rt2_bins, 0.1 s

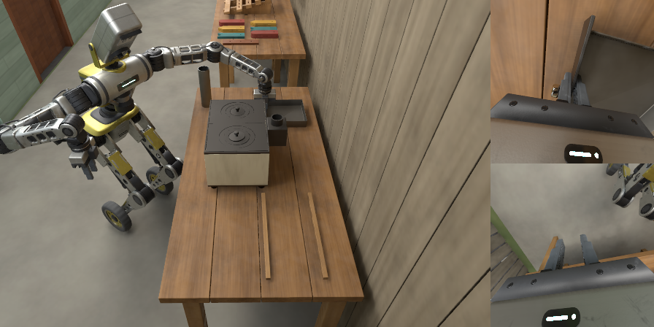R 330 -400 198, -1 0 -100, -55 84 0, 31. L 505 501 19, 0 0 -100, 82 57 0, 7. Base. Camera 1294 -827 1065, -42 61 -68, 83 56 -1

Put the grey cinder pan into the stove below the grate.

0 128 128 128 128 128 128 183 128 127 137 128 128 128 255 128 128 128
